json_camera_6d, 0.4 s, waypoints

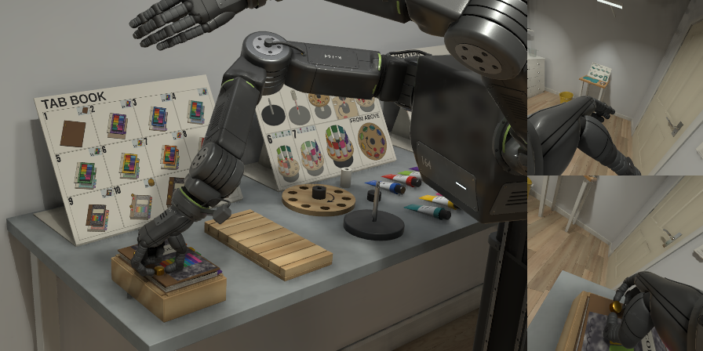R -172 165 1213, -4 93 35, -96 6 -27, 8, tips 13 25 91, 17 54 91, 5 37 59, -8 34 53, -18 33 47. L -141 -206 976, -81 35 47, 38 -31 87, 81, tips 13 10 103, 18 -89 104, 3 -90 105, -11 -90 102, -24 -88 86. Base. Camera 643, 4 -94 -35
{"right": {"position": [-0.172, 0.165, 1.213], "rotation": [0.272, 0.350, -0.897, -0.962, 0.063, -0.267], "gripper": 0.008, "thumb": [0.013, 0.025, 0.091], "index": [0.017, 0.054, 0.091], "middle": [0.005, 0.037, 0.059], "ring": [-0.008, 0.034, 0.053], "little": [-0.018, 0.033, 0.047]}, "left": {"position": [-0.141, -0.206, 0.976], "rotation": [-0.453, -0.884, -0.116, 0.377, -0.308, 0.873], "gripper": 0.081, "thumb": [0.013, 0.010, 0.103], "index": [0.018, -0.089, 0.104], "middle": [0.003, -0.090, 0.105], "ring": [-0.011, -0.090, 0.102], "little": [-0.024, -0.088, 0.086]}, "base": [0.000, 0.000, 0.000]}

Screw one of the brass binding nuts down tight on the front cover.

{"right": {"position": [-0.174, 0.164, 1.212], "rotation": [0.780, 0.249, -0.573, -0.624, 0.251, -0.740], "gripper": 0.003, "thumb": [0.015, 0.028, 0.091], "index": [0.015, 0.051, 0.092], "middle": [0.005, 0.037, 0.062], "ring": [-0.008, 0.034, 0.056], "little": [-0.018, 0.033, 0.050]}, "left": {"position": [-0.141, -0.206, 0.977], "rotation": [-0.452, -0.884, -0.116, 0.377, -0.307, 0.874], "gripper": 0.081, "thumb": [0.013, 0.010, 0.103], "index": [0.018, -0.089, 0.104], "middle": [0.003, -0.090, 0.105], "ring": [-0.011, -0.090, 0.102], "little": [-0.024, -0.088, 0.086]}, "base": [0.000, 0.000, 0.000]}
